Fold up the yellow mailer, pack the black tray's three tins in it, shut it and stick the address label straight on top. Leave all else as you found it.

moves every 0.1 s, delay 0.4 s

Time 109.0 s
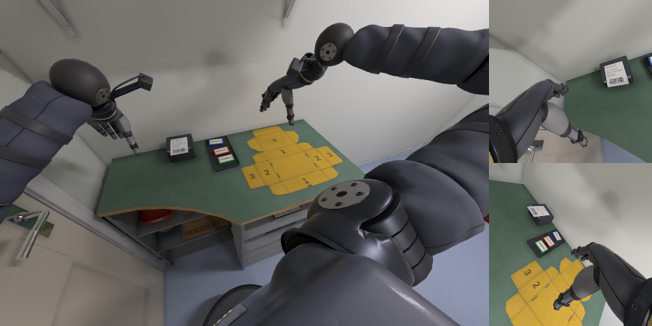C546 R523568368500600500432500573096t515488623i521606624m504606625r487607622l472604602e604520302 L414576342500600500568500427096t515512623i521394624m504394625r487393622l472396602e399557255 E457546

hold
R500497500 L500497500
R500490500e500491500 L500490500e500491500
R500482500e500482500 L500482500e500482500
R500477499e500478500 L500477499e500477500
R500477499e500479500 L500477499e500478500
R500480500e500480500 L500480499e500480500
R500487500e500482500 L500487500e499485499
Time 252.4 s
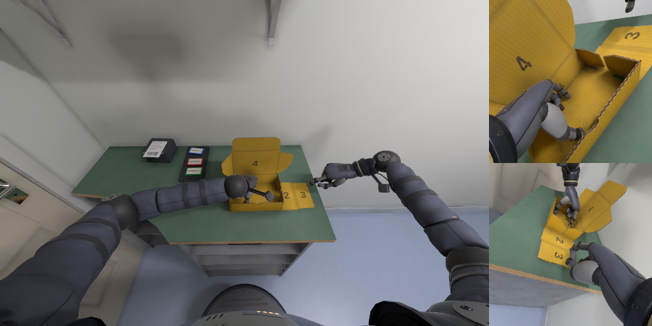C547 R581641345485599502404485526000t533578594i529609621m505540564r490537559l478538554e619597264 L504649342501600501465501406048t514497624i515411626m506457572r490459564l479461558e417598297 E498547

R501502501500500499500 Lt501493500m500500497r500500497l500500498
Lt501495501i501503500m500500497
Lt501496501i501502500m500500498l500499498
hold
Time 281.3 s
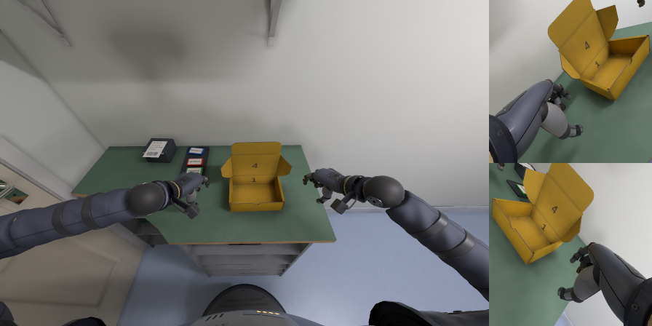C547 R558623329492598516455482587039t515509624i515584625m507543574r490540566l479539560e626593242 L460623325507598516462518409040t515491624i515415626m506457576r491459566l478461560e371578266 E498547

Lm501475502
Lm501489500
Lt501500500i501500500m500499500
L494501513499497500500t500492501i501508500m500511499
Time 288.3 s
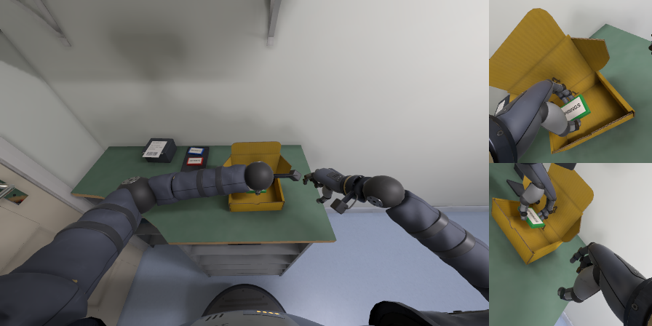C547 R558623329492598516455482587039t515509624i515584625m507543574r490540566l479539560e626593242 L509628337500600500504500400041t515479624i523423626m506423625r490457556l478458551e430590304 E498547

L500499500
hold
hold
L500503500
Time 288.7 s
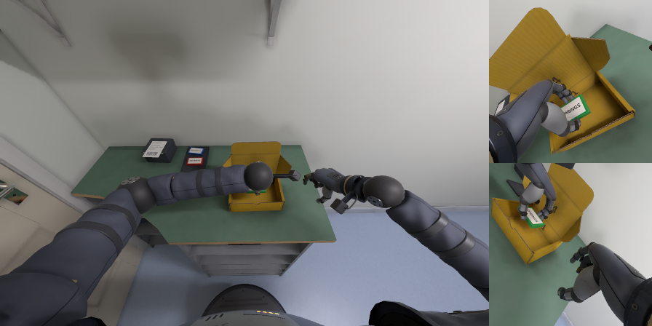C547 R558623329492598516455482587039t515509624i515584625m507543574r490540566l479539560e626593242 L509628337500600500504500400041t515479624i523423626m506423625r490457556l478458551e430591304 E498547

L500518503
L499534505e499511494
L499540506e499512493
L499538506e501513492
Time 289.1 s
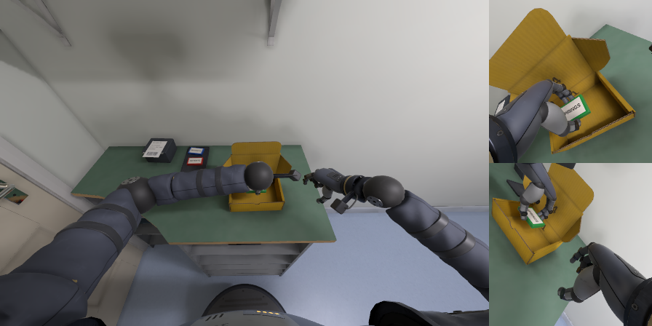C547 R558623329492598516455482587039t515509624i515584625m507543574r490540566l479539560e626593242 L509628337500600500504500400041t515479624i523423626m506423625r490457556l478458551e430590304 E498547

L500529503e501510494
L500517501t501487498i500507499m500506499
L500507500t500496500i500502500m500502500
Lt500501500i500499500m500499500
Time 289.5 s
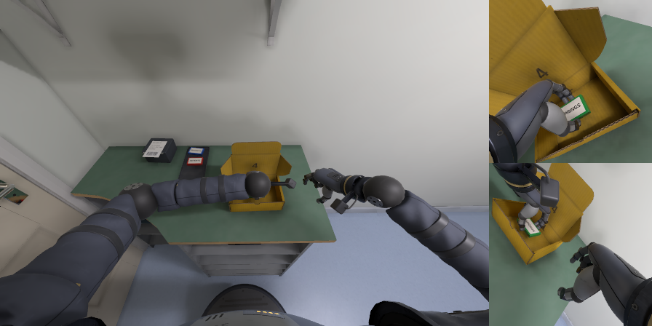C547 R558623329492598516455482587039t515509624i515584625m507543574r490540566l479539560e626593242 L509640339500600500504500400041t515479624i523423626m506423625r490457556l478458551e430594302 E498547

Lt500502500i500498500m500498500
Lt500503500i500496500m500497500
Lt500504500i500496500m500496500
Lt500506500m500496500r500501502l501502503
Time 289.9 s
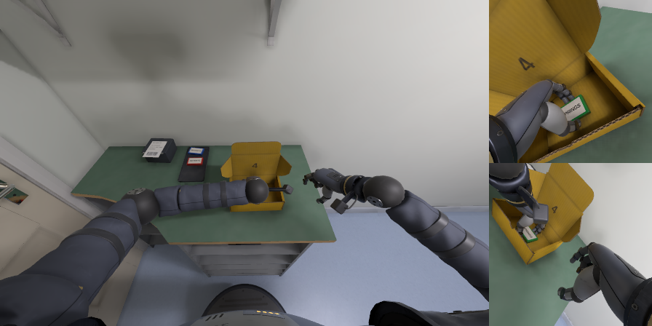C547 R558623329492598516455482587039t515509624i515584625m507543574r490540566l479539560e626593242 L509649340500600500504500400044t515481625i523422626m506422625r490457556l478458551e430597300 E498547

Lm500498500r500502506l500501503
Lr500500505l500501504
Lr500500503
Lr500500502l501502504
Lr500500502
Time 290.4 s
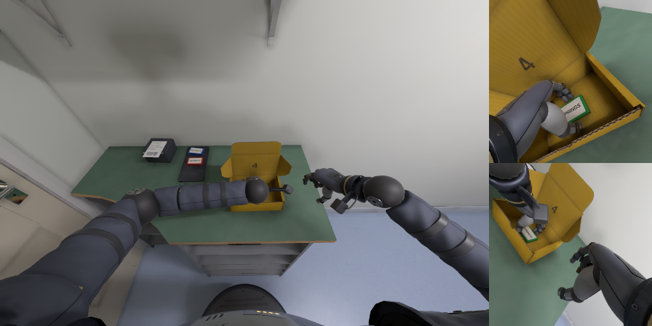C547 R558623329492598516455482587039t515509624i515584625m507543574r490540566l479539560e626593242 L509649340500600500504500400053t515486625i523418626m506418625r490458558l478459553e430597300 E498547

Lr500500502l501501503
Lr500500502
hold
L500496499r500501501
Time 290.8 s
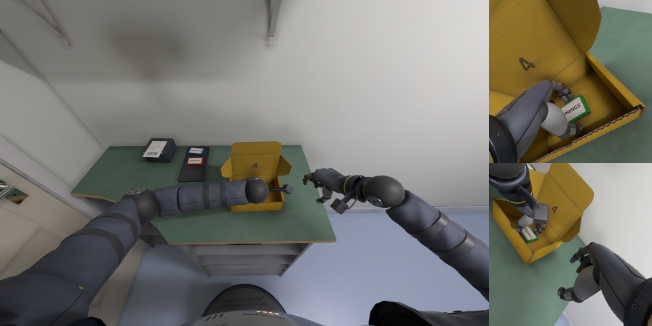C547 R558623329492598516455482587039t515509624i515584625m507543574r490540566l479539560e626593242 L509649340500600500504500400055t515488625i523418626m506418625r490459563l478461557e430597300 E498547

L500478497r500501501
L499458493
L492452488
L483459483e484485505
L470476477e472491498
L459490474e460498490
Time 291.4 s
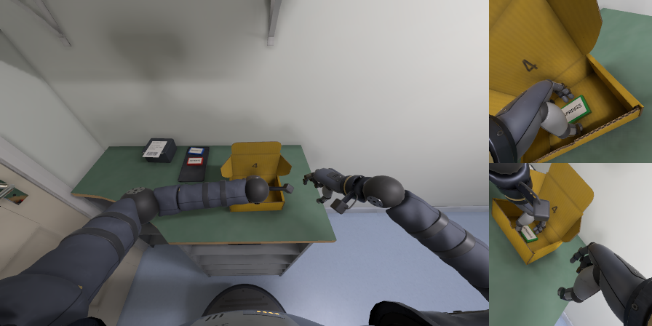C547 R558623329492598516455482587039t515509624i515584625m507543574r490540566l479539560e626593242 L509645339501600500504500400055t515488625i523418626m506418625r490460565l479461559e430596300 E498547

L451498477e452499483
L447499483e448495479
L446499491e446491475
L446499499t500503500i500498500m500498500e447487472
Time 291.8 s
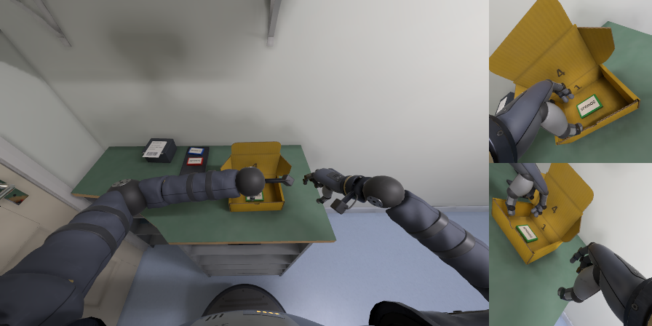C547 R558623329492598516455482587039t515509624i515584625m507543574r490540566l479539560e626593242 L502628332500600501504501400055t515488625i523418626m506418625r490460566l479461559e422591302 E498547

L449499512
L454499525t500502500
L463500537500501501500
L472500546
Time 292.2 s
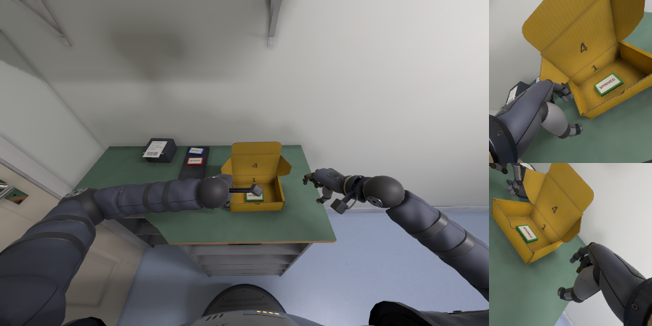C547 R558623329492598516455482587039t515509624i515584625m507543574r490540566l479539560e626593242 L481627325501600501504501400055t515488625i523418626m506418625r490460566l479461559e401589293 E498547

L477501550e496489502
L478501551
L478501550
L478501550500501500500
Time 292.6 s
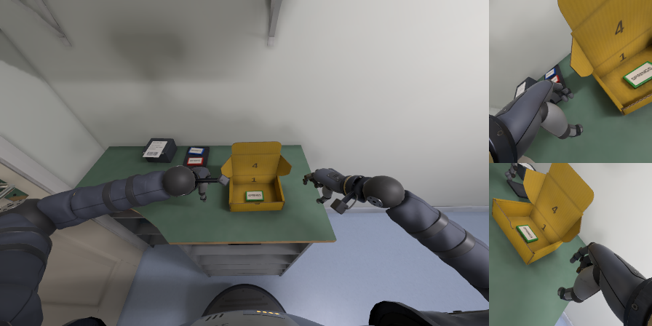C547 R558623329492598516455482587039t515509624i515584625m507543574r490540566l479539560e626593242 L461627335500600500503500400059t515491625i523416626m506416625r490460566l479461559e385583283 E498547

L479501550
L479501550e512494514
L479503550501500500500
L480507548
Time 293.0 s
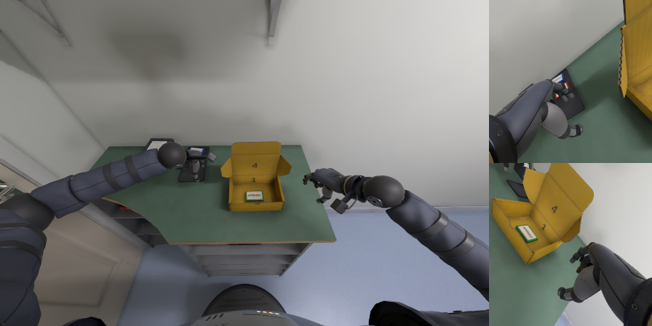C547 R558623329492598516455482587039t515509624i515584625m507543574r490540566l479539560e626593242 L451627356500600500503500400059t515491625i523416626m506416625r490460566l479461559e385579285 E498547

L485523536
L491536522
L496528510
hold
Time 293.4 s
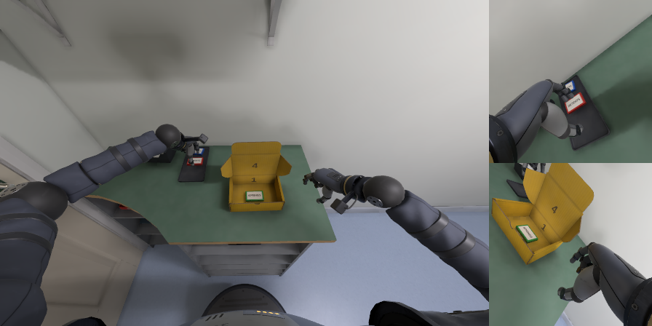C547 R558623329492598516455482587039t515509624i515584625m507543574r490540566l479539560e626593242 L441628378500600500502500400059t515490625i523416626m506416625r490460566l479461559e390577291 E498547

L501501499
hold
hold
hold
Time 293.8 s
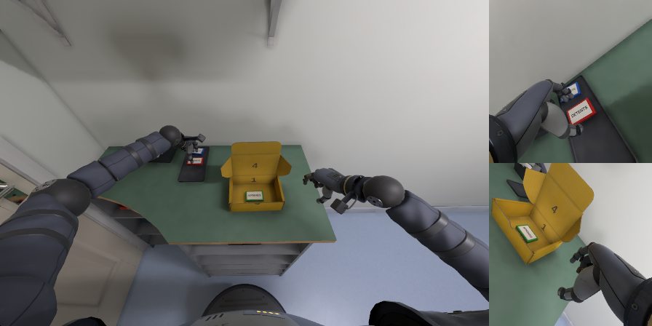C547 R558623329492598516455482587039t515509624i515584625m507543574r490540566l479539560e626593241 L436638389500600500502500400059t515491625i523416626m506416625r490460566l479461559e397581294 E498547

L500500503t500499500
L499500505
hold
hold
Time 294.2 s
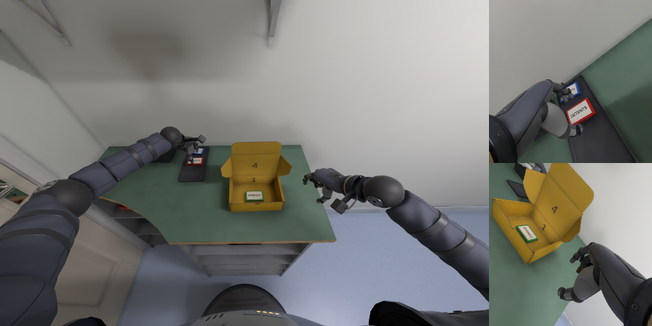C547 R558623329492598516455482587039t515509624i515584625m507543574r490540566l479539560e626593242 L436639389500600500502500400059t515491625i523416626m506416625r490460566l479461559e397581295 E498547

hold
L500500503t500498500i500501500m500501500
L500500505500499500500t501492500i500503500m500504500r500500499l500500499
L501499504t500497500i500501500m500501500r500500501l500500501
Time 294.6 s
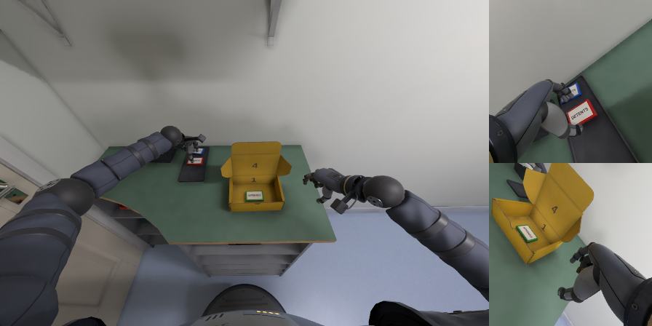C547 R558623329492598516455482587039t515509624i515584625m507543574r490540566l479539560e626593242 L436639390500600500502500400059t515490625i523416626m506416625r490460566l479461559e398581295 E498547

Lt500501500r500500501l500500501
hold
Lt500503500
hold
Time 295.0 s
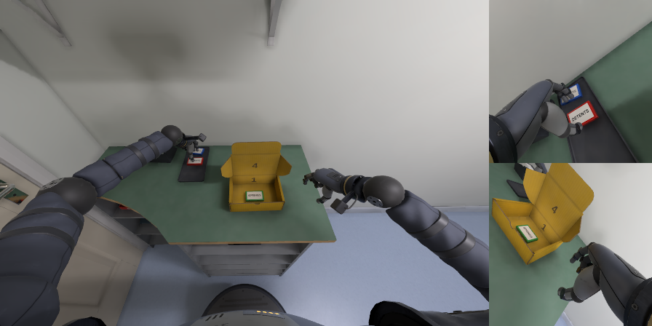C547 R558623329492598516455482587039t515509624i515584625m507543574r490540566l479539560e626593242 L436639392500600500502500400052t515486625i523418626m506418625r490460565l479461559e399581296 E498547

hold
L500500498t500502500i500499500
L499500496
Lt500501500
L500500499
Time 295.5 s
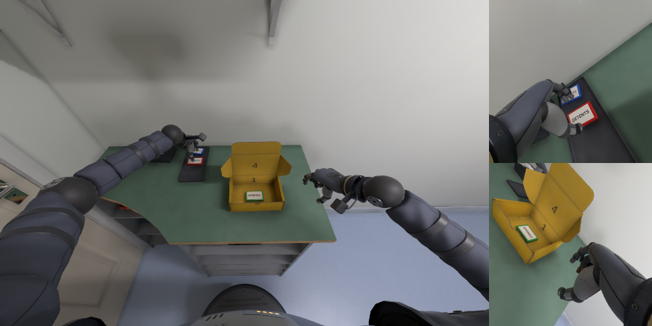C547 R558623329492598516455482587039t515509624i515584625m507543574r490540566l479539560e626593242 L436639392500600500503500400056t515488625i523418626m506417625r490460566l478461560e399581296 E498547

hold
hold
hold
L500500499
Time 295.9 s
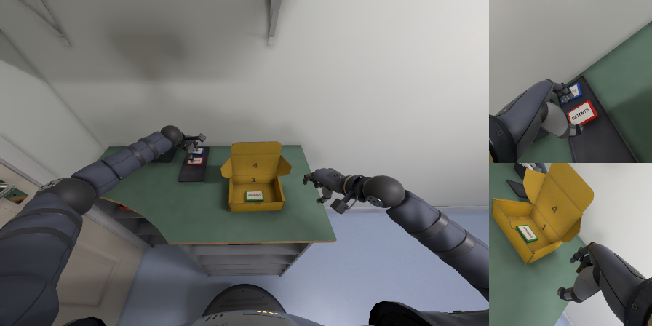C547 R558623329492598516455482587039t515509624i515584625m507543574r490540566l479539560e626593242 L436639391500600500503500400058t515490625i523417626m506417625r490460566l478461560e399581296 E498547

hold
L500502500
L500514500
L500525500
L500525500e505507499
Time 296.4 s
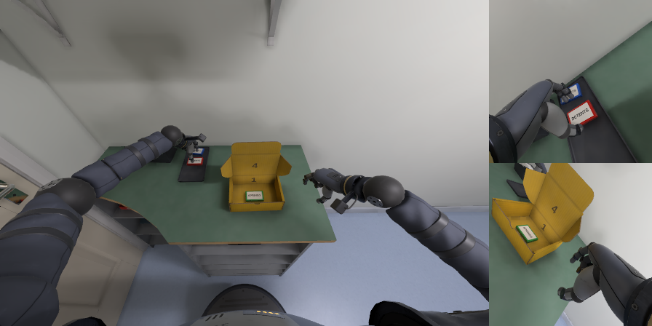C547 R558623329492598516455482587039t515509624i515584625m507543574r490540566l479539560e626593242 L436639391500600500503500400058t515490625i523417626m506417625r490460566l478461560e398581296 E498547

L500516500
L500507500
hold
hold
